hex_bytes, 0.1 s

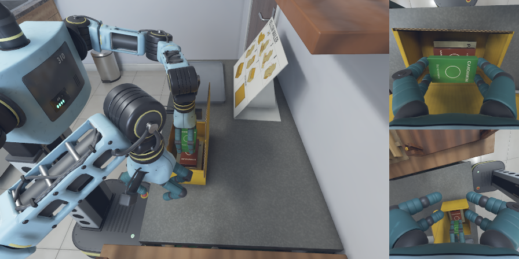R -92 422 229, 0 100 0, -96 0 26, 36, tips 19 -26 110, 19 26 111, -19 26 111, -19 -26 110. L -44 527 470, -1 100 2, 9 -2 100, 82, tips 18 47 131, 19 -51 131, -19 -51 131, -19 47 131. Base. Camera 1494, -3 72 69, 100 4 0

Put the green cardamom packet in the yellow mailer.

800800800800800800AD18008008008008008008008008008008008007FF8037FC80080080066B800800800800800800800800800800800800800800800
